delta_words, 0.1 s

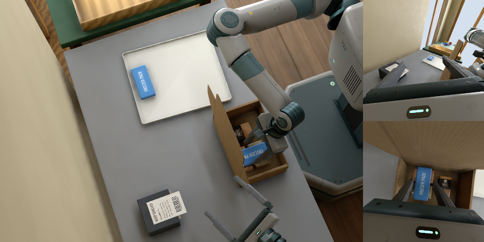R 169 1773 544, -36 93 -13, -34 0 94, 67. L 61 1621 355, -68 14 72, 64 -36 68, 128. Base. Camera 1850, -4 94 35, 100 4 0

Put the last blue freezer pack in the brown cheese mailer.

R left 12 up 39 away 31 ccw 6 open 3 L right 0 tipaway 0 B500500500
